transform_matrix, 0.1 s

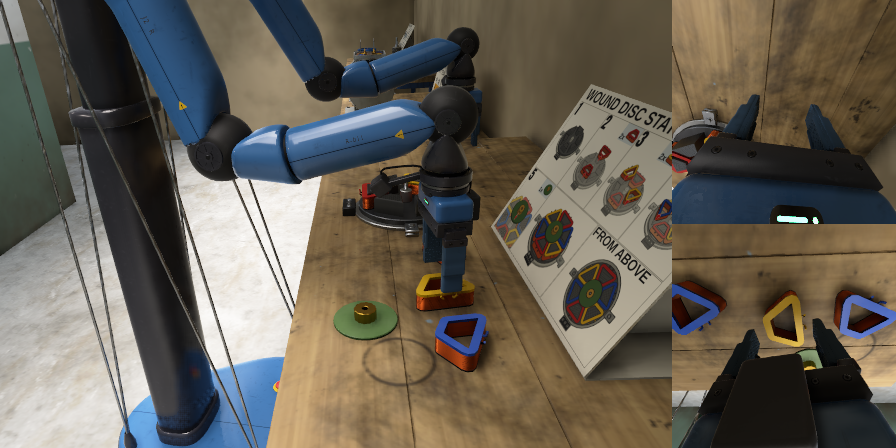R 507 -212 54, 0 0 -100, 32 -95 0, 78. L 536 364 88, 0 0 -100, 99 16 0, 66. Base. Camera 506 -865 420, -21 89 -41, 98 20 -6
right matrix: 0.949 0.316 -0.004 0.507 0.316 -0.949 0.001 -0.212 -0.004 -0.002 -1.000 0.054; gripper: 0.078
left matrix: -0.162 0.987 0.000 0.536 0.987 0.162 0.001 0.364 0.001 0.000 -1.000 0.088; gripper: 0.066
base: 0.000 0.000 0.000

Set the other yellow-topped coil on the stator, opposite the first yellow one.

right matrix: 0.949 0.316 -0.004 0.507 0.316 -0.949 0.001 -0.212 -0.003 -0.002 -1.000 0.052
